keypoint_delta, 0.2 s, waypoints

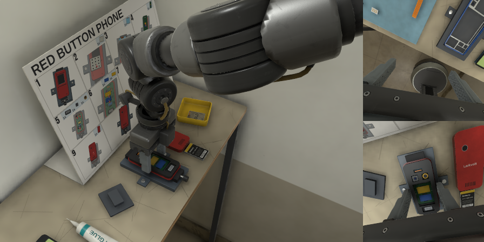R -40 614 521, 0 100 0, 49 0 87, 53. L -183 536 33, 0 100 0, 26 0 96, 110. Base. Camera 654, 3 69 73, 100 -4 0

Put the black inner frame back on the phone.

R500498500494501490505501510 L500500500 B500500500
